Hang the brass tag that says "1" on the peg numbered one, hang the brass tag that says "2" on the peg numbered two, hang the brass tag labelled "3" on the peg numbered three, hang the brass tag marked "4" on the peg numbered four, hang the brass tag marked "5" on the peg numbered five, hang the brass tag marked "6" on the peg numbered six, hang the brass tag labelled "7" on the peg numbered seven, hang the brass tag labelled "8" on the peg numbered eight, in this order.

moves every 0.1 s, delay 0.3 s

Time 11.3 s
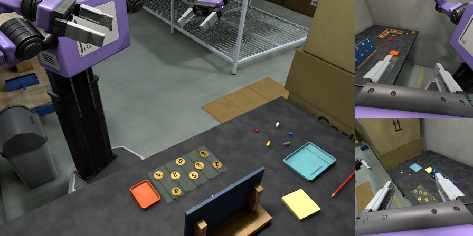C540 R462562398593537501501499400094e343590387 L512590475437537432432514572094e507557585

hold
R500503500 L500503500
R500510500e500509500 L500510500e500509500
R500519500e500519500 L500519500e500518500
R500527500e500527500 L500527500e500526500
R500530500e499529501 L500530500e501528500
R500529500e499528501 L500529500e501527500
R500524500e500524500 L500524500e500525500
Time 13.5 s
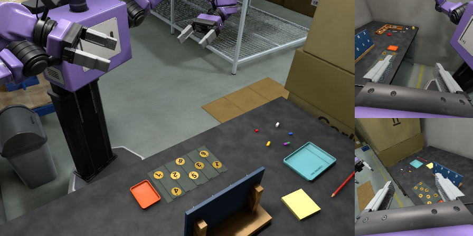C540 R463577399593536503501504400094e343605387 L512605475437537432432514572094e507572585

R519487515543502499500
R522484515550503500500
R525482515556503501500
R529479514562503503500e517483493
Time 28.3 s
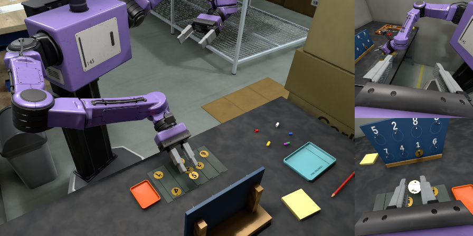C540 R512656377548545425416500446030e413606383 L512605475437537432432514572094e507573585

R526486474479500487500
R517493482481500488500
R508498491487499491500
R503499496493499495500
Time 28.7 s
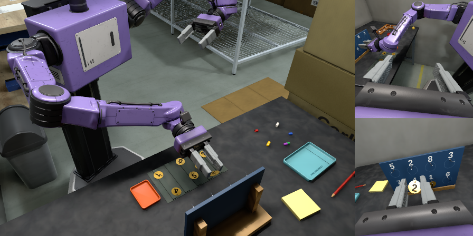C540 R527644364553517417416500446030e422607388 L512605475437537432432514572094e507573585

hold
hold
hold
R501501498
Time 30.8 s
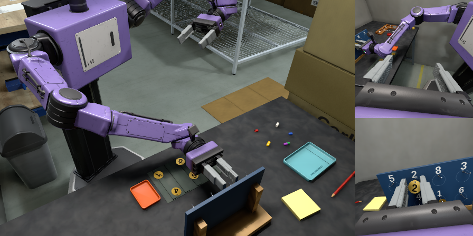C540 R535644355554496416416500446030e428613393 L512605475437537432432514572094e507573585

hold
hold
hold
hold
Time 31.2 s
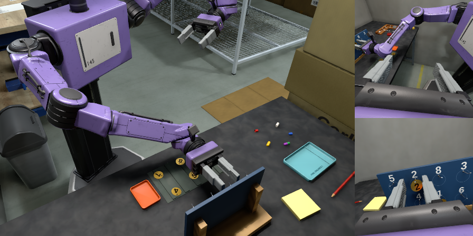C540 R535644355554496416416500446039e428613393 L512605475437537432432514572094e507573585

hold
R496500506504499503500e493499494
R493501513507497507500
R488505524512495510500
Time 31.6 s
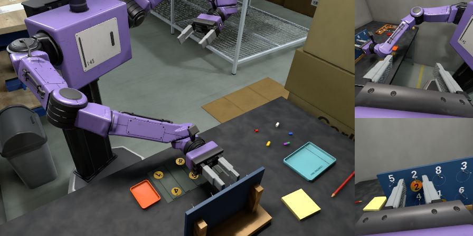C540 R535644355554496416416500446039e428613393 L512605475437537432432514572094e507573585

R485509533515495513500
R483514540518494514500
R484518545519494515500
R485522546519494516500
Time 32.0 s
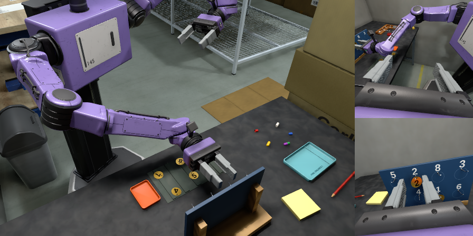C540 R533644359556505418418499443039e425611390 L512605475436537432432514572094e507573585

R486525546519494516500
R486528545519494516500
R487531544519493516500
R489532539519493516500
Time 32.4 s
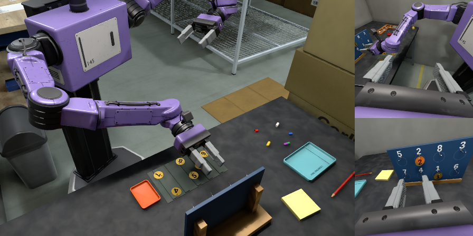C540 R527650374559532426422498437039e420608387 L512605475436537432432514572094e507573585

R492531533518494515500
R495526522515495512500
R498521514512496509500
R499513506
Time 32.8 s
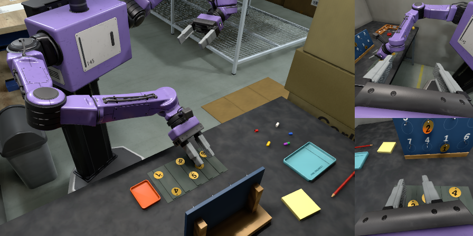C540 R522660389556558440428498431039e419608386 L512605475437537432432514572094e507573585

hold
R499501500501500501500
hold
hold
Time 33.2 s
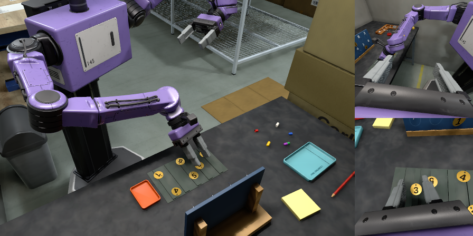C540 R521668395551572453431500427039e419610386 L512605475437537432432514572094e507573585

R500506500500502500500
R499512499500503500500
R499515500500503500500
R499512500500502500497
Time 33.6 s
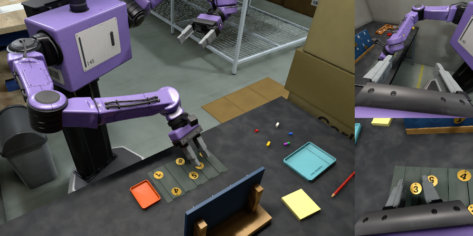C540 R521668395550573453431500427039e419610386 L512605475437537432432514572094e507573585

R500507500500501500496
hold
R500502500
hold
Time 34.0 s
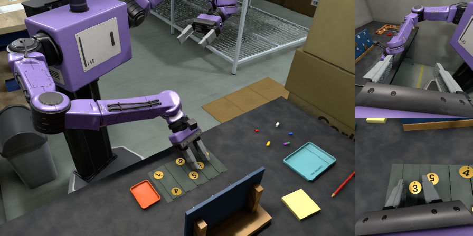C540 R521672395548573452429500429039e420612387 L512605475437537432432514572094e507573585

R500501500500500500497
hold
R499500500500500500497
hold
